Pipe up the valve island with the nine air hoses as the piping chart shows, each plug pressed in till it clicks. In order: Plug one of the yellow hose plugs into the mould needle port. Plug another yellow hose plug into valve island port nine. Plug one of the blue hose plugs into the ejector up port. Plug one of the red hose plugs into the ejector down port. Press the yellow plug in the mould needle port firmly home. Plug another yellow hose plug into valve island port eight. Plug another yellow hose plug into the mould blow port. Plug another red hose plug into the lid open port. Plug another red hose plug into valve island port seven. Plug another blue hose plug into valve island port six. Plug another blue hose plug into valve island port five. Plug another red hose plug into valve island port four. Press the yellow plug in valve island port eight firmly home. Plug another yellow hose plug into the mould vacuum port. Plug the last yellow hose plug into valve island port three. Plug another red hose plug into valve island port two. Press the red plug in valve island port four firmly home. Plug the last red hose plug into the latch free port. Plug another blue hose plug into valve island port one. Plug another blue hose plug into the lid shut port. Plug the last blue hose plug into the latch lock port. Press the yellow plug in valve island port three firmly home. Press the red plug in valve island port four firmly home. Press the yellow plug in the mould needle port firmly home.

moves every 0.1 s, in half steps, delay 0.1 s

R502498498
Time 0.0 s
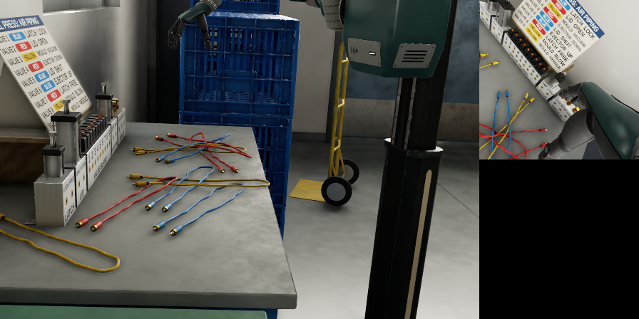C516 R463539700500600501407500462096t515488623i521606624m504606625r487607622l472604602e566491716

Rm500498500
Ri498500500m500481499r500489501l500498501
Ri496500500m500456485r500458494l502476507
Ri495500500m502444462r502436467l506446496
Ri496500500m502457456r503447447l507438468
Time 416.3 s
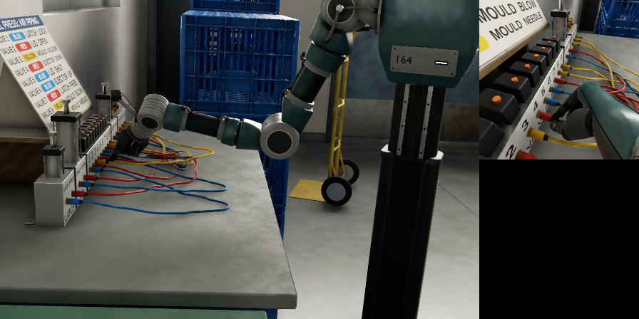C516 R417609615443582498496500600000t515537625i516553626m506543571r490540563l479539557e529580585

Rt504531486i506470485m500500497l500500498
Rm500500497r500500497l500500498
R500498498m500500497l500500498
R498498498m500500497r500501497l500501498
R494496496t504532485i506469484m500500497l500501498
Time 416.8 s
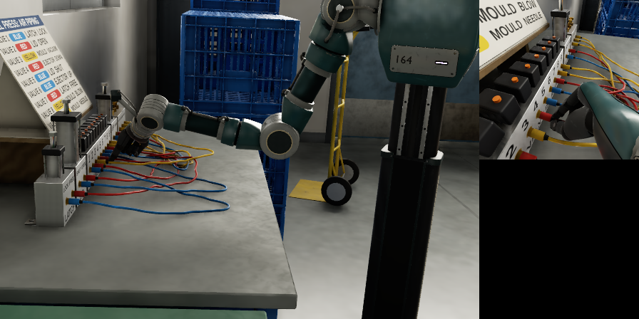C516 R417609615443582498496500600000t515538625i516553626m506544567r490540560l479540554e529580585

R490496496
R488496493m500501498r500501498l500501498
R486496493
R484496491
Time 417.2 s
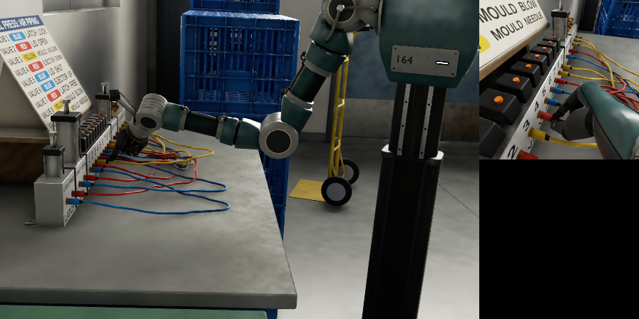C516 R417609615444583498496500600000t514538625i516554626m506544564r490541557l478541552e528580584

Rt504531486r499501499
hold
R486494493
hold
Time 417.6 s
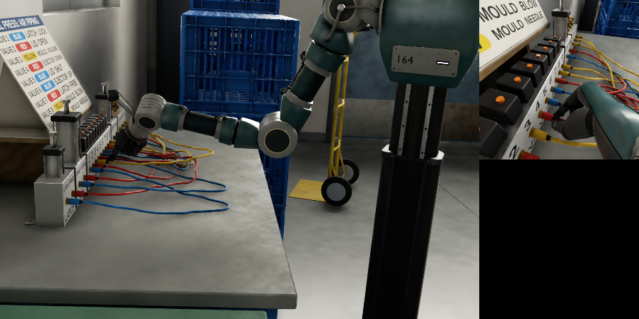C516 R416609615444583498497500600000t513539624i516555626m506545563r490542556l478541551e527580584

hold
R492494496
R498496496
R502496498
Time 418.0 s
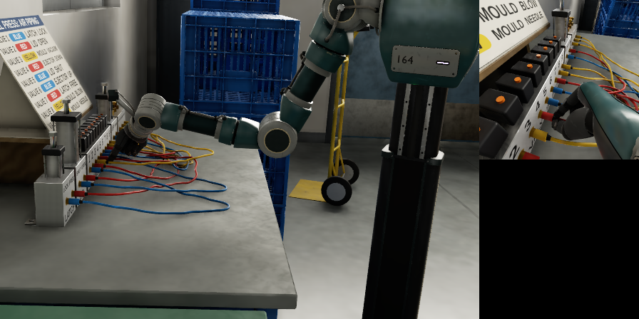C516 R416609615444583498497500600000t513540624i516555627m506545563r490543556l478541551e527580584

R504498498
R504496498
R502496498
hold
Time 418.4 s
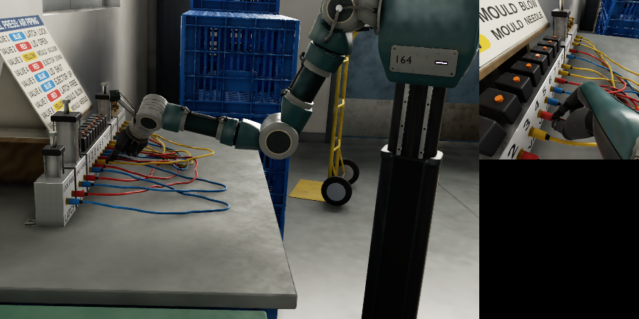C516 R417609615443582498496500600000t513540624i516555627m506545563r490543556l478541551e529580584

hold
Rt505526488i506471486r500500501l500500501
R502498500t503513494i502485493m500499505r500500503l501499503
Rt502497499i500501498m500501507r500498508l501498507
Rt502492500i499507499m500499510r500499506l500498505
Rt502491501i500507499l500499503
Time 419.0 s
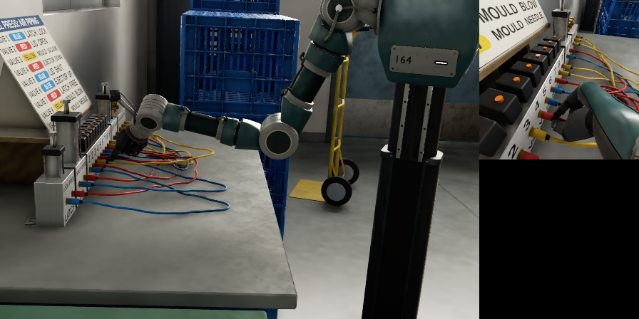C516 R417609615443582498496500600000t514538624i516557626m506544568r490541561l479540555e529580584

R504496500t501492501i499507500r500500502l500500502
Rt500497500i499503500r500500502
Rm500500501r500500502
R504500500t500501500i500499500r500500502l501500502
hold
